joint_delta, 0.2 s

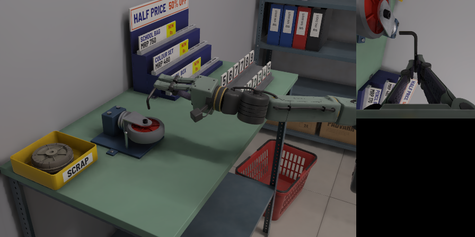R joints 113 80 -84 138 3 -44 147, 687 -310 159, 94 -33 7, 6 35 93, 6. Torso joints 575. Base. Camera 563 602 559, 8 -87 -48, -100 -9 0

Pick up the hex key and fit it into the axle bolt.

R439388556526548351519494 B500500500
